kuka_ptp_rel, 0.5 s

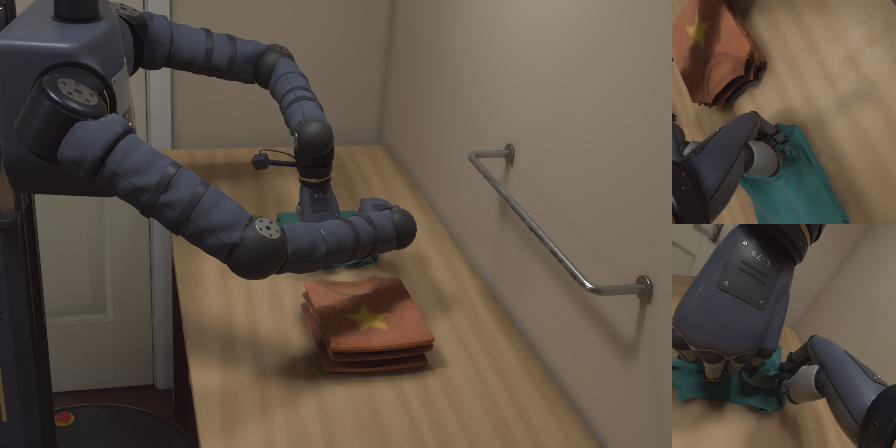R joints 61 16 -76 61 130 -52 -79, 553 81 51, -9 48 -87, -2 87 49, 0, tips 15 38 124, 21 53 126, 4 52 127, -12 47 122, -28 49 109. L joints 74 25 -91 103 69 -82 6, 440 70 47, -10 55 -83, -28 78 55, 0, tips 10 -50 120, 21 -58 126, 0 -59 127, -13 -51 122, -28 -51 109. Torso joints 662. Camera 379 -1440 864, 7 89 -46, 100 -4 7

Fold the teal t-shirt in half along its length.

R: PTP_REL {A1 0.06, A2 -0.54, A3 0.11, A4 -0.65, A5 0.02, A6 -0.58, A7 -0.32}
L: PTP_REL {A1 -0.05, A2 0.39, A3 -0.01, A4 0.28, A5 -0.05, A6 0.01, A7 0.06}
